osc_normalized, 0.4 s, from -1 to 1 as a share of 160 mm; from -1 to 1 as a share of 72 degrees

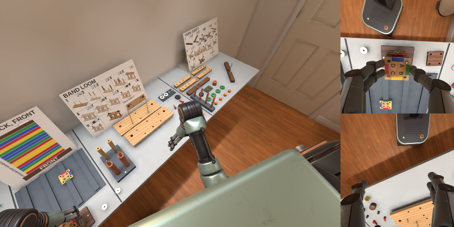R 393 -216 135, 0 0 -100, 0 100 0, 126, tips 0 -75 146, 12 74 147, -12 74 147. L 268 330 92, 0 0 -100, -37 93 0, 50, tips 0 34 146, 12 -33 146, -12 -33 147. Base. Camera 120 -27 787, 56 -23 -80, -38 -92 0

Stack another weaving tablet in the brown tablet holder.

[0.000, 0.000, 0.000, 0.000, 0.000, 0.000, -1.00, 0.000, 0.000, 0.000, 0.000, 0.000, 0.000, 0.000, 0.000, 0.000, 0.003, -0.001, -0.061, 0.000, 0.000, 0.000, 0.44, 0.000, 0.000, 0.000, 0.000, 0.000, 0.000, 0.000, 0.000, 0.000, 0.000, 0.000, 0.000]
